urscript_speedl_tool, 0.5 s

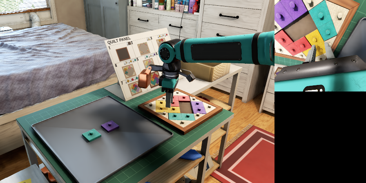R 131 495 873, 0 100 0, -33 0 -95, 30. Camera 1411, 0 45 89, 100 1 0

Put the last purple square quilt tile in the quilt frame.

speedl(in_tool([-0.185, 0.164, -0.006, -0.01, 0.00, 0.00]), a=5)
rq_move(186)
